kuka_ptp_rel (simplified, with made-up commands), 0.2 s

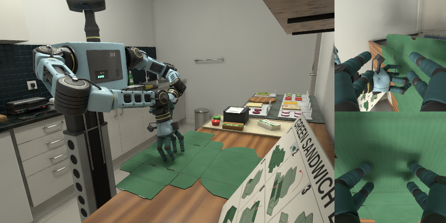R joints 68 24 -93 96 53 -77 -12, 472 -37 883, 26 0 -97, 0 100 0, 61, tips 19 -38 131, 19 39 131, -19 38 131, -19 -38 131. L joints 31 68 -58 126 112 -41 -69, 340 62 990, -1 -86 -50, 8 50 -86, 60, tips 18 38 131, 19 -38 131, -19 -38 131, -19 38 131. Torso joints 770. Base. Camera 860 -671 1247, -52 81 -25, 85 53 -6

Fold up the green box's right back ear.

R: GRIP(45.8)
L: GRIP(59.6)
